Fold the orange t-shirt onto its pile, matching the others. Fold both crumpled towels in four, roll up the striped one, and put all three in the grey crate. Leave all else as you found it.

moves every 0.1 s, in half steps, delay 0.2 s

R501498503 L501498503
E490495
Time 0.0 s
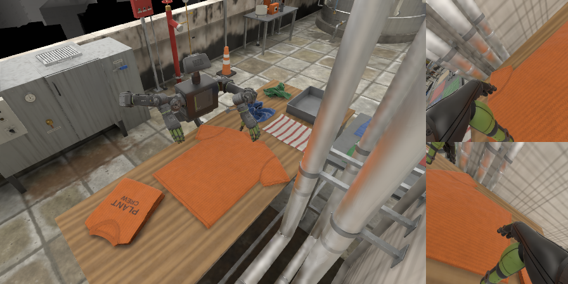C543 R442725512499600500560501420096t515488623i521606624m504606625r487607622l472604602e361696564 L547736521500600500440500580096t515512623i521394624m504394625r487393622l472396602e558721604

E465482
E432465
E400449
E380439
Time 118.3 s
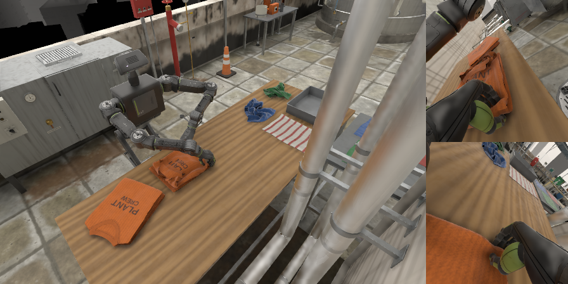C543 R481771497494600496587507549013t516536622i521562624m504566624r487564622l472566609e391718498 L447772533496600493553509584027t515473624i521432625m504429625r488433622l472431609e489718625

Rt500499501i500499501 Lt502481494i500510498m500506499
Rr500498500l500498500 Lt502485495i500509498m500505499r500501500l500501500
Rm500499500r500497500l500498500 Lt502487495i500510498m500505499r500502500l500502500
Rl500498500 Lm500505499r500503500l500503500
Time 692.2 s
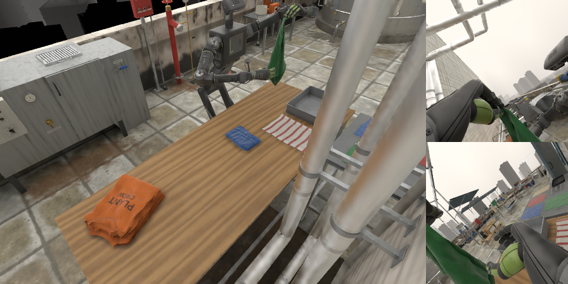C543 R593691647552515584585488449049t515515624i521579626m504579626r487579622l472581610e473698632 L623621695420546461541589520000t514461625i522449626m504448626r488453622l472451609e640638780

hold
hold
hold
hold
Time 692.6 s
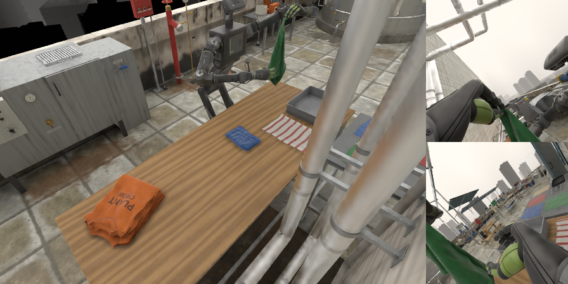C543 R593691647552515584585488449049t515515624i521579626m504579626r487579622l472581610e473698632 L623621695420546461541589520000t514461625i522449626m504448626r488453622l472451609e640638780

hold
hold
hold
hold
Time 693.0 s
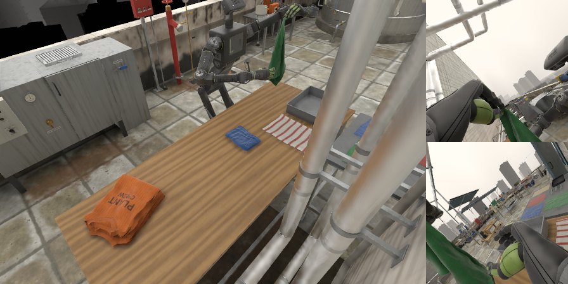C543 R593691647552515584585488449049t515515624i521579626m504579626r487579622l472581610e473698632 L623621695420546461541589520000t514461625i522449626m504448626r488453622l472451609e640638780

hold
hold
hold
hold
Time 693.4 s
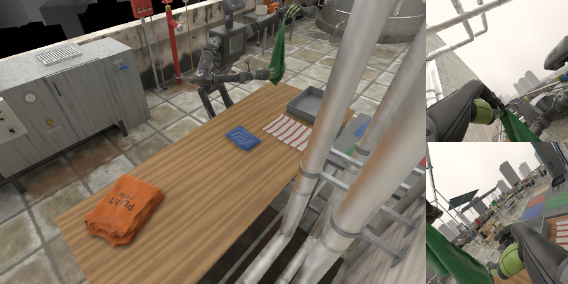C543 R593691647552515584585488449049t515515624i521579626m504579626r487579622l472581610e473698632 L623621695420546461541589520000t514461625i522449626m504448626r488453622l472451609e640638780

hold
hold
hold
hold
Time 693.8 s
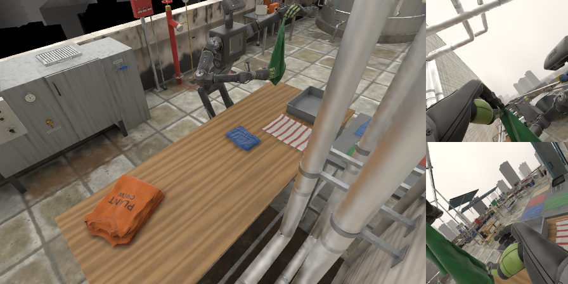C543 R593691647552515584585488449049t515515624i521579626m504579626r487579622l472581610e473698632 L623621695420546461541589520000t514461625i522449626m504448626r488453622l472451609e640638780

hold
hold
hold
hold
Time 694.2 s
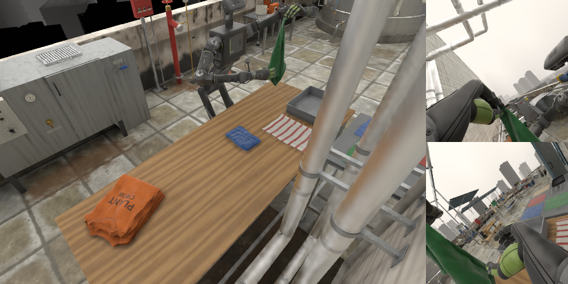C543 R593691647552515584585488449049t515515624i521579626m504579626r487579622l472581610e473698632 L623621695420546461541589520000t514461625i522449626m504448626r488453622l472451609e640638780

hold
hold
hold
hold
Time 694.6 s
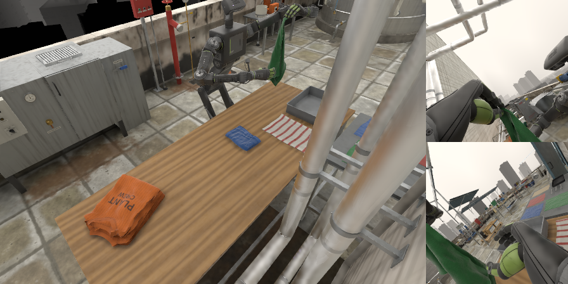C543 R593691647552515584585488449049t515515624i521579626m504579626r487579622l472581610e473698632 L623621695420546461541589520000t514461625i522449626m504448626r488453622l472451609e640638780

hold
hold
hold
hold
